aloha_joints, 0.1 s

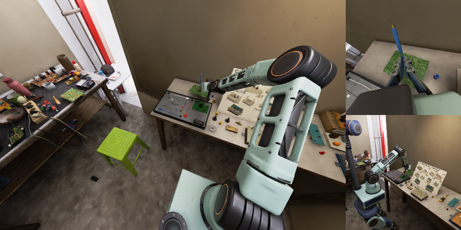R joints 8 54 28 95 -3 -12 -26, 733 218 875, 68 39 -62, 49 -87 -1, 3. Torso joints 334. Base. Camera -13 161 1461, 56 22 -80, 37 -93 0
[0.145, 0.938, 0.496, 1.662, -0.053, -0.218, -0.455, 0.03, 0.334, 0.000, 0.000, 0.000]

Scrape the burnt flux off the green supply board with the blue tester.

[0.088, 0.993, 0.465, 1.536, -0.036, -0.163, -0.454, 0.00, 0.334, 0.000, 0.000, 0.000]
